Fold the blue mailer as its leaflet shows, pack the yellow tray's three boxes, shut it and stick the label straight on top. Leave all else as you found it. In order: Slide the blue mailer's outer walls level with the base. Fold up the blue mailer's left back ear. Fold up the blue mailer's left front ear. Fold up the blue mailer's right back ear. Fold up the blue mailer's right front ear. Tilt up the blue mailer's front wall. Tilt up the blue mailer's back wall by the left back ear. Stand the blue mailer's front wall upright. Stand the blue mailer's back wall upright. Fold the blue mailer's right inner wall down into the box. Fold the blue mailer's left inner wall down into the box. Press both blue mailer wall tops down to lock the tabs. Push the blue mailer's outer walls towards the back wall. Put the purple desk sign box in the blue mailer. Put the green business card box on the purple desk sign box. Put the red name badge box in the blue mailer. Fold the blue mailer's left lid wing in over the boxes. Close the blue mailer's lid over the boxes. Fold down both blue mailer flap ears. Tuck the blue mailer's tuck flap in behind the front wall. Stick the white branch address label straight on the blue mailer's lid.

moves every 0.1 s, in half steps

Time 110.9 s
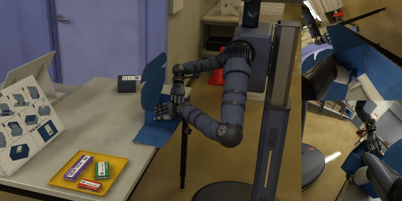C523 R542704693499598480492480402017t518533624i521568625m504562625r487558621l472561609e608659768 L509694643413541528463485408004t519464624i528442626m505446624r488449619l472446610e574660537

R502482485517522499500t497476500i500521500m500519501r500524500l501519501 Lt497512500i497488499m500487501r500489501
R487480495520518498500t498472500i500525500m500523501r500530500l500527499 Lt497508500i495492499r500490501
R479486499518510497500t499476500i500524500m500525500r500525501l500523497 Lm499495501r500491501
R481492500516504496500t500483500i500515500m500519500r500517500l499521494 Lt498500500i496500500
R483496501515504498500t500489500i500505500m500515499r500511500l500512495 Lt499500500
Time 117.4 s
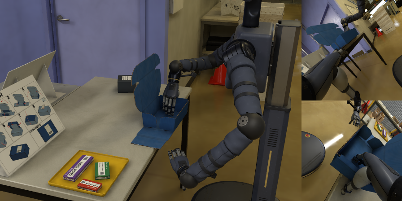C523 R532702690501599511475511404096t515492624i521602625m504603625r487602622l472601604e593658762 L535729582490582557511558419096t515536606i521370607m504369608r488369605l470377586e589645525

Rm501498502 L438510519506502517500t500488510i500512510m500512510r500514510l502512511e496564537
Rm501497502 L425512521507502520500i500512510m500512510r500513510l501512511e491576550
L432508520508502518500t500491506i500514509m500513508r500512508l500511508e486568550
L458484517505502512500t500494503i500513508m500513508r500511507l500512507e502538532
Rm501497502 L486458512501502505500t500496502i500513507m500512506r500512506l500512507e521502501
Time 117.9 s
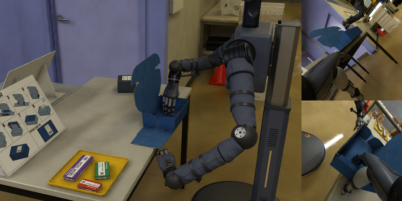C523 R532702690501599510475510404096t515492624i521602625m504603625r487602622l472601604e593658762 L520728587480576562501563423096t515522617i521390622m504389623r488389619l473401605e587660536

Rm501497502 L499444509500502504500t500496502i500512505m500511504r500512504l500510505e523476481
L498438511501504503500t500495503i500512502m500512501r500511501l500509503
Rm501496502 L494424515499514502500t500493504i500509501m500511500r499512500l500504502
L492412518496526502500t500492504i500512500m500513500r499511500l500504501
L491412523495532501500t500489504i500512500m500513500r499512500l500502500e454448468
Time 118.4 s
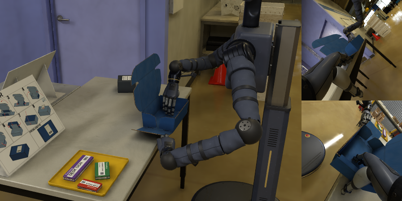C523 R532702690501599511475511404096t515492624i521602625m504603625r487602622l472601604e593658762 L520708590486577563488562422090t515513622i521408625m504407625r488408622l472411609e588651529

L491420527497536501500t500489502i500505500m500506500r499505500e444454476
Rm502496503 L493428535500538500500t500491501i500505500m500505500r499505500e440468488
L493434543498538499500t500488500m500503500
Rm502495503 L495440551497538498500t500487500
L495448555498536496500t500491501i500504500m500503500
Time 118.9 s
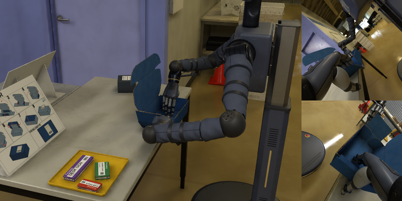C523 R532702690501599511475511404095t515492624i521602625m504603625r487602622l472601604e593658762 L520690601508578562462560430065t515495624i521415625m504415625r487416622l473412609e573643527

L488456560500536493500t501483500i500510500m500505500r500499500
L477466566499534490500t501476498i500513499m500507499
Rm502495502 L471476571502530485500t500500499i500497500m500498501
L473484572504526481500t499509500
L483492560504518481500m500495501
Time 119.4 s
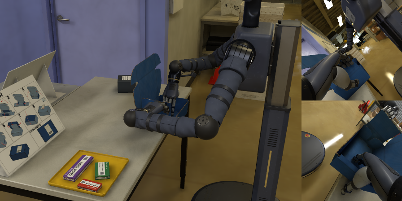C523 R532702690501599511475510404095t515492624i521602625m504602625r487602622l472601604e593658762 L515682619535574557451567444056t515488624i521417625m504416626r487415622l473412609e553654542

L493496543501504482500
L504500521499486486500
L510500506499476490500
L507500500499482495500
Le508492486
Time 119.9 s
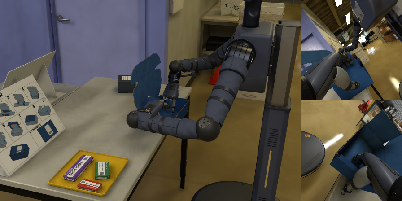C523 R532702690501599511474511404095t515492624i521602625m504602625r487602622l472601604e593658762 L517682622536571561464571439060t515491624i521416625m504416625r487415622l473412609e555657543

Rm502495502 L496502502500498500500
hold
L500500504t500495500i500504500m500504500r500504500l500505500
L509496520497494501500t500494500i500505500m500505500r500505500l500506500
Rm502494502 L516494535493490503500i500505500m500505500r500505500l500506500
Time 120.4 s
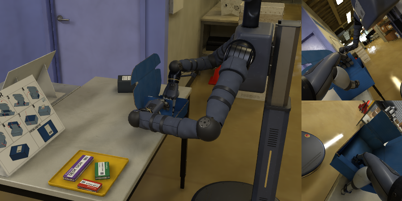C523 R532702690501599511474511404095t515492624i521602625m504602625r487602622l472601604e593658762 L518681625533572561466570437052t515487624i521419625m504420625r487419622l473418609e555656542

L519496542490492506500t500495500i500505500m500505500r500505500l500505500
L517502542487496506500t500496500i500505500m500504500r500505500l500504500
L515508534479498511500t500496500
L513512524473500514500t501494499i500503500m500501500
Rm502495503 L513516517469500514500t501487498i500507499m500503500
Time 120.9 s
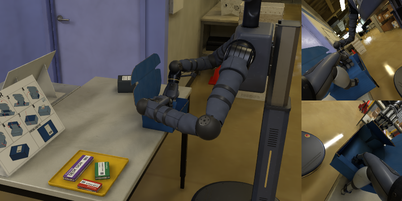C523 R532702690501599511475511404095t515492624i521602625m504602625r487602622l472601604e592658762 L522683633524585548462553425039t515480624i521426625m504426624r487424622l473422609e555654540

L511522516467500516500t500501500i500499500m500499501
L507526511467500516500t500504501i500498500m500498501
Rm502494503 L504530509467500516500
L502538508467500516500
L502548508467500516500m500498501
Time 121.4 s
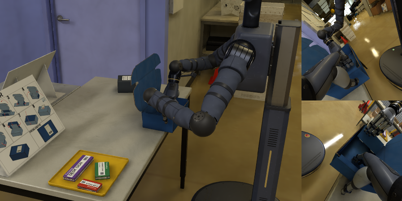C523 R532702690501599511474511404095t515492624i521602625m504602625r487602622l472601604e593658762 L523691635510597520456522413042t515482625i521424625m504424625r487424622l473422609e550651541

L502558508467500516500
L500560507470500515500
L498538503482500510500m500501500
L497514501
hold
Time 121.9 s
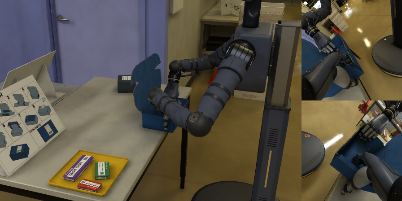C523 R532702690501599511474510404095t515492624i521602625m504602625r487602622l472601604e593658762 L524700635501600503455504411043t515482625i521423625m504424625r487424622l473422609e547653545

Li500502501
Rm502493502 Lt500495500i500500501m500504500r500505500l500505500
L497502498500504500500t500494500i500499500m500505500l500506500
L499504495500508500500m500502500r500506500l500506500
L497504493498508499500t500495500m500500499r500506500l500505500
Rm501493502 L497502493498508499500t500495500r500506500l500505500
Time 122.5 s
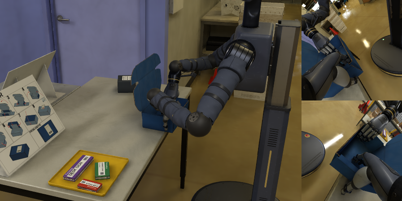C523 R532702690501599510474510404095t515492624i521602625m504602625r487602622l472601604e593658762 L523701634501600503452504412037t515477625i521423626m504426626r487429622l472428609e547653546

L496500495504508498500t500495500r500500499l500505500
L494500494508508495500t500495500l500505500
L495500492509506493500t500495500l500505500
L495498492509506493500t499495500m500500501l500505500
L494498494510506494500t499495500l500505500e500494496
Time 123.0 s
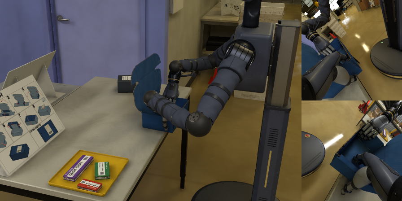C523 R532702690501599511475510404095t515492624i521602625m504602625r487602622l472601604e593658762 L523701633506600508446510416031t515469625i521421625m504425625r487429621l472436609e547653545

Rm502493503 L496498495510506494500t500495500r501500500l500499500
L495498497t500495498i500503499m500502499l501490500
Lt501485495i500509499m500505499r500501500
Lt503476489i500516497m501508497r500503500
Lt503474488i500517497m501509497
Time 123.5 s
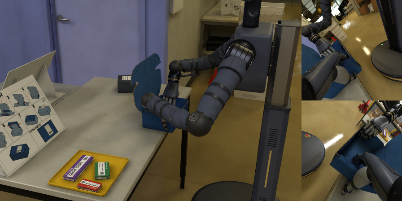C523 R532702690501599511475510404095t515492624i521602625m504602625r487602622l472601604e593658762 L522700632509599513444516419020t516462623i521426625m504428625r488430621l473427609e547653545

Lt502475489i499514497m500507498r500503500l500501500
Rm501496502 Lt501481491r500503499
Lt500483492i499510498
Rm500498502 Li500511498m500503500r500503500l500501500
Rt499500500 Lt500482492r500501500l500501500
Rm500499502 Lr500501500
Lt500481491i500511497m501504499r500502500l500501500
Rt500501500m500500502 Lt500480491i500512497l500501500
hold
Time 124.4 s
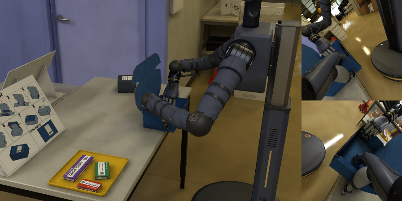C523 R532702690501599511475511404094t515491624i521602625m504599625r487602622l472601604e593658762 L522700632509599513444516419007t517456622i521432625m504435624r488436621l473429609e547653545

Rm500501502 Ll500502500
Lm500505498r500499500
Lt499480491
Rm500502502 Ll500502500
Lr500501500
Rm500503501
hold
Rm500504501
Rm500504502 Lt498481491r500499500l500501500
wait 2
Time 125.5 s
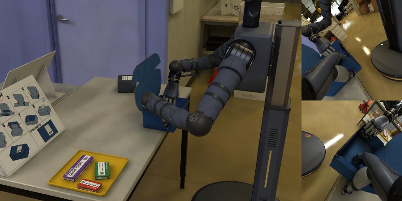C523 R532702690501599511475511404094t515492624i521602625m504601625r487602622l472601604e593658762 L522700632509599513444515419007t517456623i521432625m504435624r488436621l473433609e547652545

Rm500504502
Rm500505502
Lm500506498r500501500l500499500
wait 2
Rm500506501 L501502510495496501500t498490496i500506499m500503499
L503504514490492506500t500499500i500499500m500499500r500499500l500501500
L504506516489490507500t500501500i500498500m500498500r500498500l500499500
Rm500507501 L504508516489490507500t500502499i500496500m500496500r500496500l500497500
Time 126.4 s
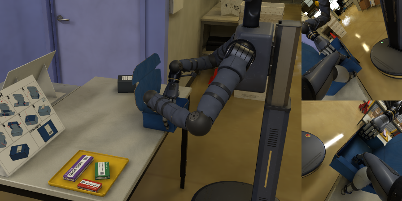C523 R532702690501599511475511404094t515492624i521602625m504601625r487602622l472601604e593658762 L523700632504600507448508415011t518459624i521431625m504435624r488436621l473433609e547652545

L504510516490490506500t499501499i500495500m500496500r500495500l500495500
L503508514490490506500t498510499i500492500m500491500r500491500l500492500
L503506511t497515499i500495500m500494501r500494501l500495500
Rm500507501 Lt497516499i500499500m500497501
Lt497513499m500502501
